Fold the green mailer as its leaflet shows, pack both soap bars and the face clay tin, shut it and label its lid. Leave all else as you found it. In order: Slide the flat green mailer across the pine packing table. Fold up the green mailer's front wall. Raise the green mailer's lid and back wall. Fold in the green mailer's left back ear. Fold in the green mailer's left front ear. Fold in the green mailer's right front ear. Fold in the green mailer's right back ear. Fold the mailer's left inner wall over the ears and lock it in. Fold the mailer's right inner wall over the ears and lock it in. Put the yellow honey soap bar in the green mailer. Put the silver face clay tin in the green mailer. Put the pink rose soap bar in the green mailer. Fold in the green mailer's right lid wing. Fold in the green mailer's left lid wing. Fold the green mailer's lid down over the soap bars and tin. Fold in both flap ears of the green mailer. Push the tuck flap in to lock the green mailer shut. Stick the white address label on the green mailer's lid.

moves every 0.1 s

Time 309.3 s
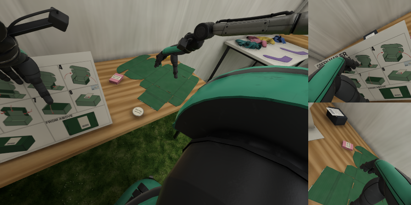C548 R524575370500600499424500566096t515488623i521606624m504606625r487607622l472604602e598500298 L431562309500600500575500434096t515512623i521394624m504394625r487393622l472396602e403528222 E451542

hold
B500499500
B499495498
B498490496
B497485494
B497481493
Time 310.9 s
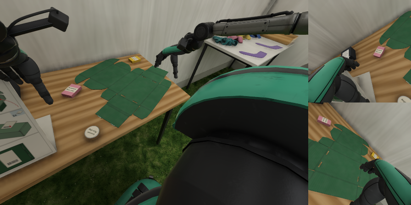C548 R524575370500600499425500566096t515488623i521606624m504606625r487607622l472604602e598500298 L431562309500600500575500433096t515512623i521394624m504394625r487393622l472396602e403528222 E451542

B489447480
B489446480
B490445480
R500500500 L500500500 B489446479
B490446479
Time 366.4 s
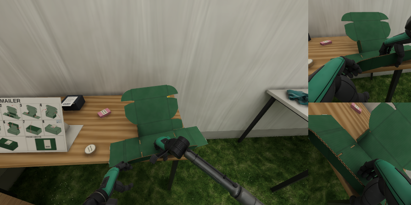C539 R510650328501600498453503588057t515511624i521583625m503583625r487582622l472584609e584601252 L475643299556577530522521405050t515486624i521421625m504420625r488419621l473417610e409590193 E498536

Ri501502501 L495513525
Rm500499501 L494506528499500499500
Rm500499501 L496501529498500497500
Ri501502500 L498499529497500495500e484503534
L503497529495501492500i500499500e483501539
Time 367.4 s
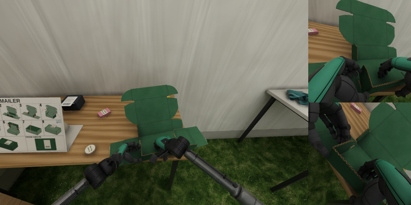C539 R510650328501600497453503588056t515511624i522582625m504582625r487582622l472584609e584601252 L484642324575563518523501403051t515486624i521420625m504420625r488419621l473417610e402596225 E498536

L522497503t500495500i500506500m500505500r500505500l499504500
L515498501500500498500t500499500i500512500m500511500r500511500l499510500
L508500500i500512500m500512500r500512500l500510500
R502512496i499500501m501498501 L505500500t501501500i500505500m500512500r500512500l500510500
L504501500t502484498i500503499m500500499r500502500l500503500
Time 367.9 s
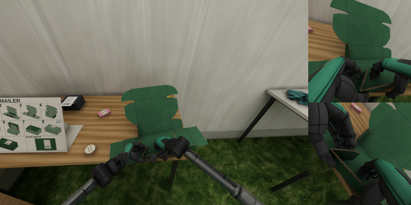C539 R510650328501600497453503588056t515511624i521583625m504582625r487582622l472584609e584601252 L490641324577561518523500403038t515486624i521430625m504435625r488434621l472430610e407599225 E498536

Ri499500501 L504500500t502483498i499504499
R503513496 L504500500t501483497i499507498m500499499r500498500
L505500500t501489499i500510498m500503500r500503500l500504500
Ri500499501 L505500500t501492499i500510498m500504500r500505500l500505500
L504500501t502491498i500509498m500504499r500505500l500505500
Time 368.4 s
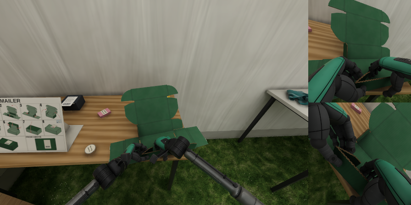C539 R510650328501600497453503588055t515511624i521582626m504581626r487582622l472584609e584601252 L492641324577561518523500403018t514470623i521439624m504435624r488435621l472433610e409600225 E498536

L504500501t502489497i500508498m500505499r500505500l500504500
Ri500499500m500500501 L504500501t502488497m500505499l500504500
L503500501t502489498i500506499m500504500r500503500
Lt502490498i500506499m500504500r500503500l500503500
Lt501497499i500503499m500501500r500501500l500501500
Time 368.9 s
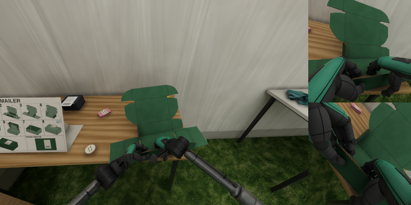C539 R510650328501600497453503588055t515511624i521582626m504581626r487582622l472584609e584601252 L493641323577561518523500403005t514462622i521443623m504441623r488441622l472439610e410601224 E498536

Lt500502500i500500499m500498500r500498500l500498500
Rm500501500 L501500502t500503500i500499499m500496500r500497500l500497500
Ri500498500 Lt500503500i500497500m500496500r500496500l500496500
Rm499501500 Lt501502500i500497500m500496500r500497500l500497500
Lt501502500i500497500m500496500r500496500l500496500
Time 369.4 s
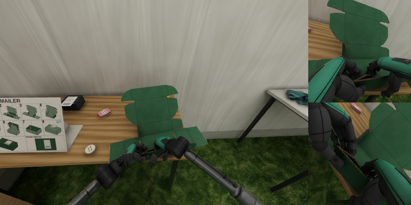C539 R510650328501600497453503588056t515511624i521583625m504581625r487582622l472584609e584601252 L493640324577561518523500403015t514468622i521440623m504436623r488436622l472434610e410601225 E498536

Lt501511501i500487502m500490501r500489500l500489500
Lt501520502i500479502m500486502r500489500l500485500
Rm500501501 Lt501522501i500478501r500488500l500487499
Lt500510501i500488501m500493501r500492500
Ri501497500m500502501 Lt500500501i500499500
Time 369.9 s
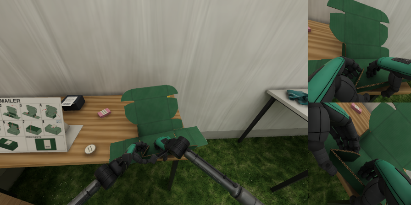C539 R510650328501600497453503588056t515511624i521583625m504581625r487582622l472584609e584601252 L493640324577561518523500403056t515489624i521416625m504421625r488421622l472418609e410601225 E498536

Li500504501
L499500501i500504500
Ri501496501 L497500502i500503500
L496501502
L495501503i500501500
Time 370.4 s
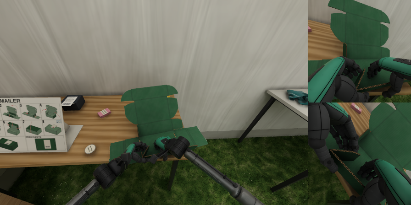C539 R510650328501600497453503588056t515511624i521583625m504581625r487582622l472584609e584601252 L492640324577561518523500403050t515486625i521420625m504421625r488420622l472417609e409601225 E498536

L495501503
Rm499503501 L495500503
L495500502
Ri501495500 L496500503
L494500502
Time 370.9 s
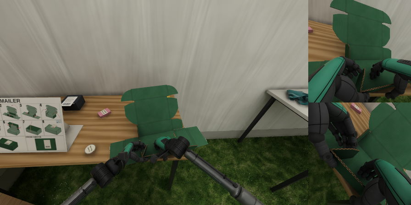C539 R510650328501600497453503588056t515511624i521583625m504581625r487582622l472584609e584601252 L489640325577561518523500403051t515487625i521420625m504421625r488420622l472417609e407599225 E498536

L491499501499500502500t500500499
Ri500495501 L484497499499500504500t500499499
L474493496499500506500e477483499
L469492494498500508500
Rm499503501 L470492494498500508500
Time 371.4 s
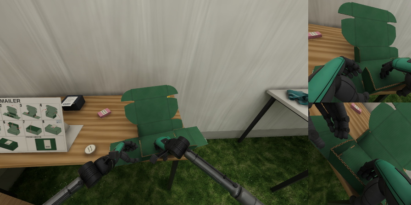C539 R510650328501600497453503588056t515511624i521582626m504582625r487582622l472584609e584601252 L477638323570569517523500403051t515486624i521420625m504421625r488420622l472417609e398593225 E498536

Ri501495500 L478494495498500506500
Ri501495500 L490497498
hold
Rm500503501
Ri501494500
R505512497 L505496502499501503500t500495501i500506500m500506500r500506500l500507500
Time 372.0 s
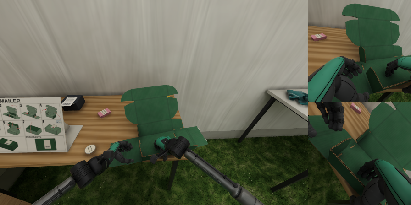C539 R510650328501600497453503588055t515511624i521582626m504582625r487582622l472584609e584601252 L473637321568572516523500403051t515486624i521420625m504421625r488420622l472417609e394589224 E498536

R509510497 L515487504498503507500t500489501i500511500m500511500r500511500l500512500
R516508499496500498500 L524478506497504511500t500495500i500502500m500501500r500506500l500506500
R523506502495501499500 L531473506496505514500t501483496i500508498m500504498r500506500l500505500
R530505504494502502500i499495500 L534470506496506516500t500498500i500504500m500504500l500503500
R536505506493504505500i499499500 L535469506496506516500t500499500m500504500
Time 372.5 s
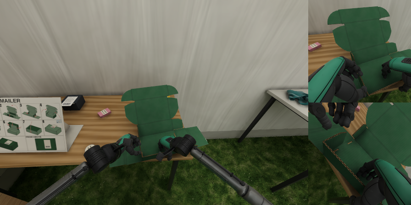C539 R517649329499600494453505588054t515511624i522577626m505584625r487582622l472584609e589599251 L485626323553585508516499401026t516471623i521432624m504429624r488431622l472428609e401594237 E498536

R540504507492505507500i499504500m499500501 L535475507496506516500t499504501i500498501m500500501
R541505508492505508500i499505500m498499501 L535484506496506516500t501487497i500506498m500503499
R541505508492505508500 L534495506495506517500t500500501i500501500m500502500e538503544
R541505508492505508500m498499501 L534505506496506517500t500496499i500504499
R541505507492504508500 L534512506496506516500t499506502i500497501
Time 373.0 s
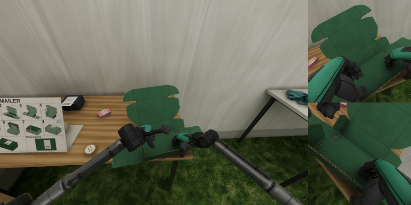C539 R535649333483597485459507591055t515511624i521581626m505582625r487582621l472584609e600593248 L502620325526597497506495400022t515470624i521434625m504432625r488432622l472430609e420598260 E498536

R540505507492504508500m498500501 L534515505496506516500t500504501
R535505506493504507500r500501500 L532515505496505515500i500498501
R527506504494504505500r499501501 L529513505497504513500
R517506501495502503500 L520509504498503509500
Rr498502501 L509504502499502504500
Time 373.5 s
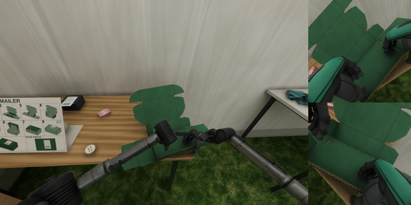C539 R548648336470593479462509592055t515511624i521581626m503581626r489582621l472584609e605589248 L515627327501599490499490401026t515474625i521432626m504432625r488432622l472430609e439596271 E498536

R504507498 L502502501
Rm500501500
Rr497501501
L501506501t500494500i500506500m500505500r500505500l500505500
Rm500501500r496502502 L501516501
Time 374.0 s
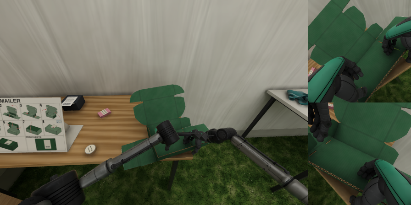C539 R549648336470593479462509592055t515511624i521581626m503582626r489582621l472584609e605589248 L516628327500599490498490401024t515473625i521434626m504434625r488433622l472431609e440596271 E498536

L500524502t500494500i500506500m500505500r500505500l500505500
L500526502t500495500i500506500m500505500r500505500l500505500
Rm501500500r495502501 L500521502t500495500i500506500m500505500r500505500l500505500
L500511501t500495500i500506500m500505500r500505500l500505500
Lt500495500i500507500m500505500r500505500l500505500
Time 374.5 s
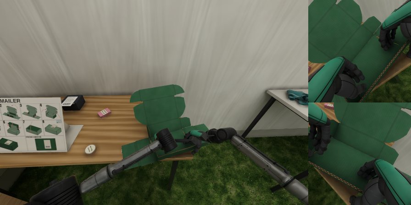C539 R549648337470593479462509592055t515511624i521581626m504582626r488582621l472584609e605589248 L516638328500599489499489401006t515464625i521444626m504442625r488441622l472439609e440597268 E498536

Lt500495500i500506500m500505500r500505500l500505500
Rr496503502 L501500501t500494500m500505500r500505500l500505500
Lt500495499i500504499m500501500r500505500l500505500
Lt501483493i499509496m500504498l500503500
Lt501491497i499505498m500501499
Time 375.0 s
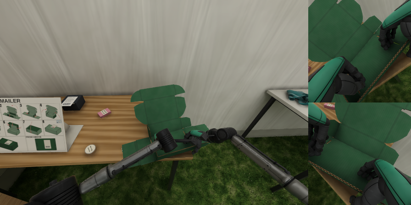C539 R549647337470593480462508592055t515511624i521581626m504582626r487581622l472584609e605589248 L516638328500599490499490401000t515457624i521449626m504448625r488449622l472447609e440597269 E498536

Rr497504501 Lt501496499i500503499
hold
Lt501497499
Rr497505501
hold
L501502501
L501505501
L501507501
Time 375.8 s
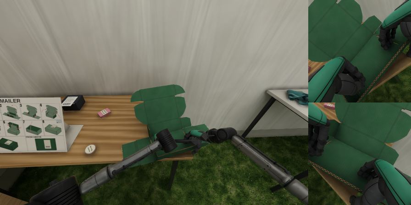C539 R549647337470593480462508592055t515511624i521581626m504582626r487582622l472584609e605589248 L516639328500599490499490401000t515457624i522448626m504448625r488449622l472447609e440598268 E498536

Rr497505501 L500508501
L500508501
L500508501
L501506501
Rr498506501
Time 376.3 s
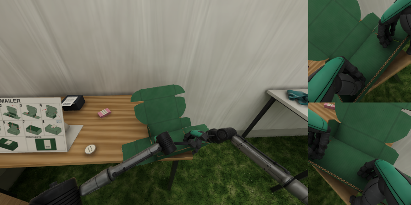C539 R549647337471593479463508592055t515511624i521581626m504582626r487582621l472584609e605589248 L516643328500599490499490401000t515457624i522448626m504448625r488449622l472447609e440598267 E498536

hold
hold
L500502501
L500505501
Rr497506501 L500507501
L501507501
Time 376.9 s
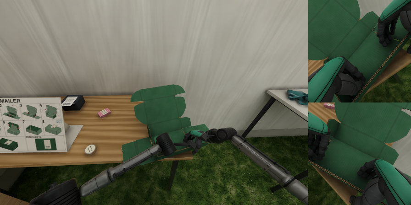C539 R549648337471593479463509592055t515511624i521581626m504582626r488582621l472584609e605589248 L516644328500599490499490401000t515457624i522448626m504448625r488449622l472447609e440598267 E498536

L501506501
hold
Rr496506502
hold
hold
L500502501
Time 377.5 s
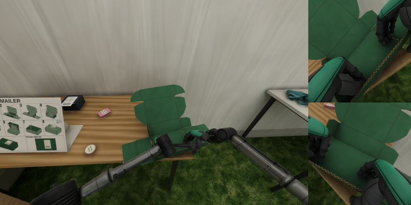C539 R549647337471593480463508592055t515511624i521581626m504582626r488582622l472584609e605589248 L516646328500599490499490401000t515457624i522448626m504448625r488449622l472447609e440599267 E498536

L500505501t500497498
L501507501
L501508501
L501506501
Lt501497499
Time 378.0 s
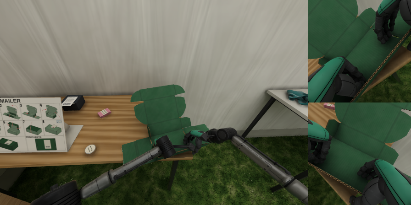C539 R549647337471593480463508592056t515511624i521581626m504582626r488582622l472584609e605589248 L516648328500599489499489401000t514458623i522448626m504448624r488449622l472447609e441599266 E498536

hold
Rr496506501
hold
Rt500501501 L500499502
L499496505
L499493507t501499499i500501499m500498500r500498500l500499500
Rt501502500r497506501 L499490507t500506501i500493501m500492501r499491500l499492501
L500487506t500515501i500485500m500486501r500488500l500486501
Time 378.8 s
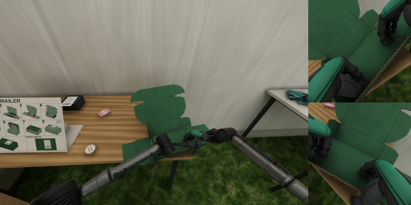C539 R549647336471593480463508592055t515512625i521581626m504582626r487582622l472584609e605589248 L515646330500599490499490401000t515459623i522447626m504445625r488446622l472445609e440598267 E498536

L501484504t500517501i500484500m500486501r500485500l500488500
L502483502t500512500r500491500
L502482501t500505500i499495499m500496500r500494500l500494499
Rt500500499 L502482502r500497500
L502482502
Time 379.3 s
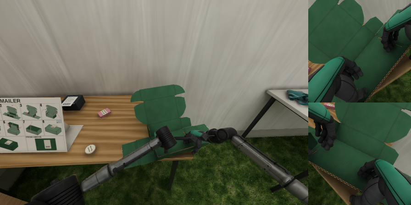C539 R549647337471593479463509592054t515513625i521581626m504582626r488582622l472584609e605589248 L516637330500599490499490401029t515475624i521431625m504431625r487431622l472430609e441597269 E498536

L502482502
Rt500499500 L502482501
L505485499500499498500
L511490496500497493500
L516495492500495488500
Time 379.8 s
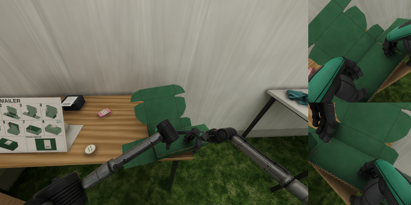C539 R549648336471593479463509592055t515512624i521581626m504582626r488582622l472584609e605589248 L518628329505599490500490401029t515476624i521431625m504431625r487430622l472429609e442597270 E498536

L521497489500494484500e500509487
L521502489500494484500e500509485
L519506491501494486500e501509485
L516512495501496490500
Rr496507501 L511520500
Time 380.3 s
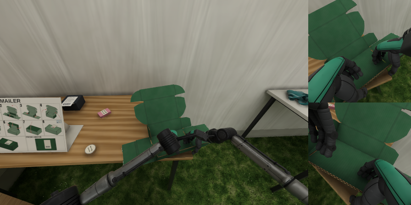C539 R549648337471593480463508592055t515512624i521581626m504582626r488582622l472584609e605589248 L529630324530595493507490401029t515476624i521431625m504431625r487430622l472429609e443601263 E498536

L507523503t500494500i500504500m500505500r500505500l500505500
L504521505
L503515505t500494500i500504500m500505500r500506500l500505500
L501508504t500495500i500504500m500505500r500506500l500505500
L500502504t500495500i500504500m500505500r500506500l500505500
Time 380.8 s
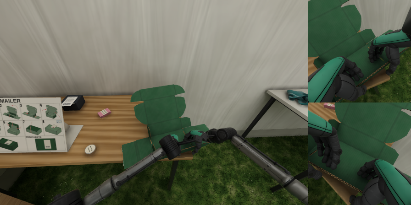C539 R549648336471593479463509592055t515512624i521581626m504582626r487582621l472584609e605589248 L531638326531595493507490401017t515468625i521436625m504438626r487437622l472435609e444602262 E498536

L499501504t500495500i500504500m500506500r500506500l500505500
Rr497507501 L500500504t500495500i500504500m500506500r500506500l500505500
L500500504t500500499i500504501m500506500r500506500l500505500
L500500505i500504500m500506499r500506500l500505500
L499501505t500502500i500506500l500505500
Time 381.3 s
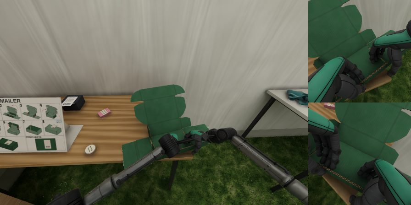C539 R549648337471593479463509592055t515512624i521581626m504582626r488583621l472584609e605589248 L531638327531595493507490401006t515466624i521442626m504447625r487447622l472443609e444601262 E498536

L499500504i500507500m500503500
L499500504
L500501504t501490497i500504497m500501499r500503500l501504500
L500501503t502477491i499509494m501504497
Lt504466483i499514491m501507495
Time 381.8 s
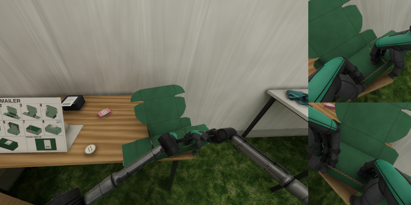C539 R549648337471593479463509592055t515512624i521581626m504582626r488583621l472584609e605589248 L530638329531595493507490401000t515463624i521448625m504450624r487451622l473449609e444601263 E498536

Lt504466482i499518490m501509495l500501500
Lt504469484i499520490m500510495
Lr500502499
hold
hold
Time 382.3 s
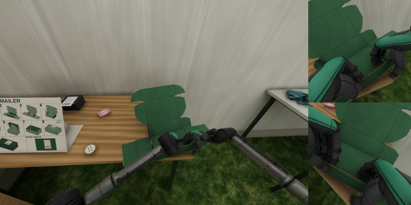C539 R549648336471593479463509592055t515512624i521581626m504582626r488582621l472584609e605589248 L530638329531595493507490401000t516461623i521448624m502451624r487452622l473450609e444601263 E498536

R505495498 Lr501505498
R509482498497501500500
R514466501r499501500
R517458501r502495499
R517459502r503494499
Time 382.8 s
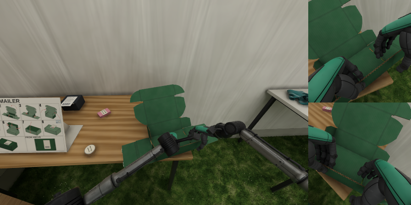C539 R553638336471593478464511593055t515512624i521581626m504582626r485588622l472584609e610583247 L530638328531595493507490401000t516461623i521448624m502451624r487454621l473450609e444601262 E498536

R514467502 L499499500t503469484m503510494r501502498
R509481502 L494499500
L486499500
L476500499t502469484r501504498
L469500499e473500494
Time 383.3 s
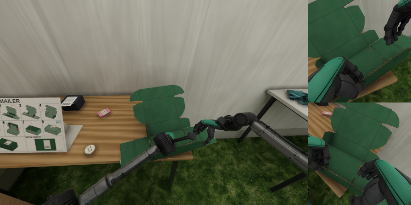C539 R558627336471593477463511592055t515512624i521581626m504582626r488583621l472584609e613579247 L525638328531595493507490401000t516462623i521449624m504451624r487453621l473450609e439602261 E498536

R499499500 L468500498e472499494
L472500499
R500500500 L484501499
L494500500
L500500500500500501500
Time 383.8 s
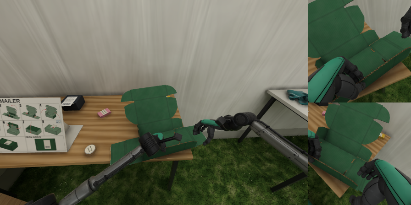C539 R558627336471593477463511592055t515512624i521581626m504582626r488583621l472584609e613579247 L514638328531595493507490401000t516462623i521449624m504451624r487453621l473450609e430601258 E498536

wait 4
L500500499
hold
hold
hold
L500501500
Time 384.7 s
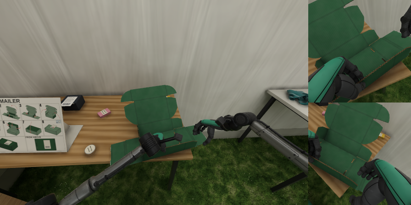C539 R558627336471593477463511592055t515512624i521581626m504582626r488583621l472584609e613579247 L514638328530595493507491401000t516461623i521449624m504451624r487453621l473450609e430601258 E498536

L500504500
L500506500
L499508499
L499509499
hold
hold
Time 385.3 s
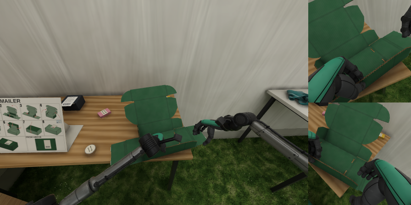C539 R558627337471593477463511592055t515512624i521581626m504582626r488583621l472584609e613579248 L514639328531595494507491401000t516462623i521449624m504451624r487454621l473450609e430602258 E498536

R500502502500501504500t500502500i500499499m500499499r500498500l500498500 L500509499
R499503504501502508500t500508500i500496500m500497500 L500510499t501469485i498518491m501511494
R499504505501502512500t500503500i500499500m500499500r500498500l500499500
R500505505501503514500t500499500m500499500 L500511499t504467482i498517491m501508496
R500505506502503515500
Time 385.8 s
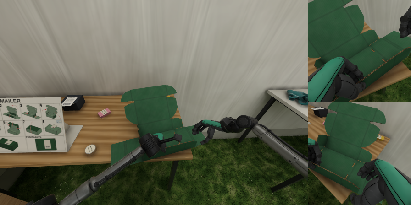C539 R558628338456587480465504594049t515516624i521579625m504581625r488581621l472582609e612582246 L514639329531595494507491401000t516462623i522449624m505451624r488454621l473450609e430602259 E498536

R499506505502503515500t500498500
R499505505501503513500
R500504504501502510500
R500503503501501506500
hold
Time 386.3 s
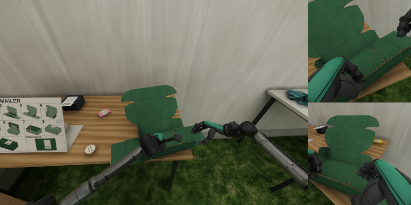C539 R557629340438577484469494595051t515514624i521580625m504580625r488581621l472582609e608587243 L514639329531595494507491401000t517461623i522449624m506451624r488454621l473450609e430602259 E498536

hold
hold
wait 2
R500501502
R500501503
hold
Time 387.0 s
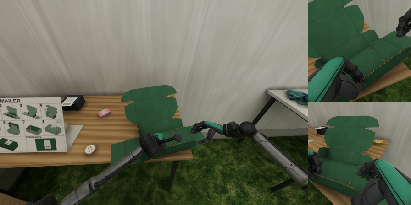C539 R556629341438577485469494595051t515514624i521580625m504580625r488581621l472582609e607588244 L514639329531595494507491401000t517461623i522449624m506451624r488454621l473450609e430602259 E498536

hold
R501501501
R502501498
R506503485502501500500
R510507470504502500500
R513512460505502500500
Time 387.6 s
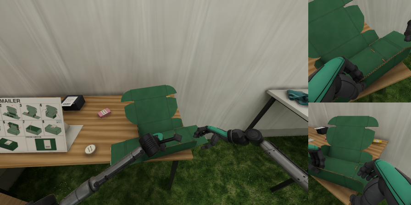C539 R559631332438578489471491595051t515514624i521580625m504580625r488581621l472582609e610587236 L514639329531595494507491401000t517462623i522449624m506451624r488454621l473450609e430602258 E498536

R513518461506501500500
R508529475506500500500
R503538491504500501500
R499534507502499501500 L500510499
R496524517
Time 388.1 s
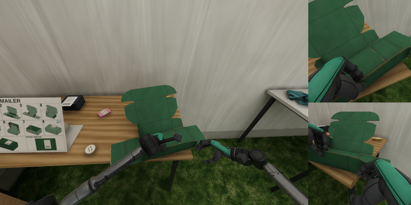C539 R562646325438578496471483594051t515514624i521580625m504580625r488581621l472582609e605591225 L514639329531595494507491401000t517461623i522449624m506451624r488454621l473450609e430602259 E498536

R493513523 L500511499
R491505525498500501500
R489500525495500502500
R485498524492499504500
R479496522489499506500r499505501
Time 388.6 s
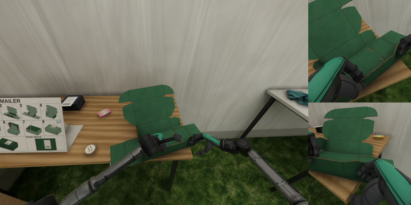C539 R555647337434574489471489595051t515514624i521580625m504579625r488579621l472582609e600595239 L513639329531595494507492401000t517461623i522448624m506451624r488455620l473450609e430602259 E498536

R474494518487499507500r499504501
R471492511487499507500
R471492504489500507500t500503500i501498500m500498500r500498500l500498500
R474494497494500505500t500508500i501492500m500492500r500491500l500492500
R478496493497500504500t500512500i501488500m500488500r500488500l500489500
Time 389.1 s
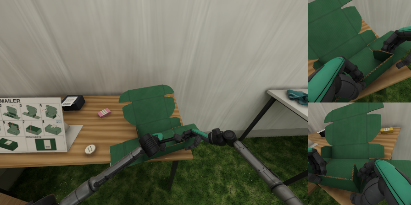C539 R541643339426563476471502596041t515519624i521574625m504575625r487576622l472577609e596596248 L514639329531595494507492401000t517461623i522448624m506451624r488455620l473450609e430602258 E498536

R485498493t500511500i500488500m500488500r500488500l500489500
R492499495t500510500i500501500m500493500r500494500l500491500
R496500497t500502500m500495500r500494500l500495500
R497500498t500503500m500497500l500497500
R497501498t500502499i500495499m500500499r500495500l500497500
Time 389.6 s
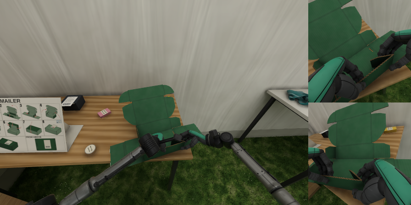C539 R537642337426562475471503596025t515529624i521573625m504565625r487564622l472566609e596597246 L514639329531595494507492401000t517461623i522448624m506451624r488455620l473450609e430602258 E498536

R497501498t500506498i500492499m500499499
R497500498
R498500498
R498500498t500503500i500497500m500499500
R498500498t500503500i500497500m500499500l500499500
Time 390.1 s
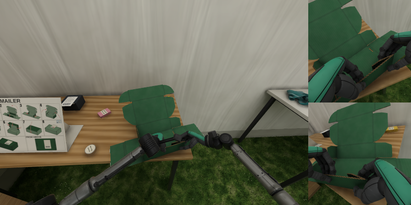C539 R536642335426562475471503596015t516535623i521565625m504564624r487562622l472564609e596597244 L514639329531595494507492401000t517461623i522448624m506451624r488455620l473450609e430602258 E498536

R498500498t500504499i500496499m500498500r500499500e503498499
R498500498t500505499i500495499m500497500r500498500l500498500
Rt501506499i500495499m500497500
hold
Rt500496501i500502500m500503500r500504500l500504500
